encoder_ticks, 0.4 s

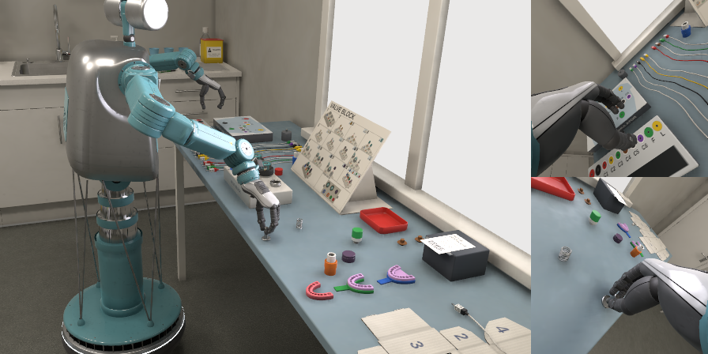R joints 98 100 -120 112 36 -63 102, 343 -597 37, 0 0 -100, 40 -92 0, 6, tips 15 36 125, 24 56 126, 6 58 126. L joints 46 73 -37 132 52 -78 52, 451 310 165, 0 0 -100, -100 0 0, 54, tips 15 -12 124, 24 -81 125, 6 -81 125. Torso joints 283. Base. Camera -185 -1861 716, 36 86 -36, 93 -37 3
3160,3184,686,3319,2456,1331,3205,6,15,36,125,24,56,126,6,58,126,2572,2875,1632,3554,2645,1163,2644,54,15,-12,124,24,-81,125,6,-81,125,283,0,0,2048

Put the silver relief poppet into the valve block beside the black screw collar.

3160,3184,686,3318,2456,1331,3205,0,16,44,122,23,50,125,6,54,124,2572,2875,1632,3554,2645,1163,2644,54,15,-12,124,24,-81,125,6,-81,125,283,0,0,2048
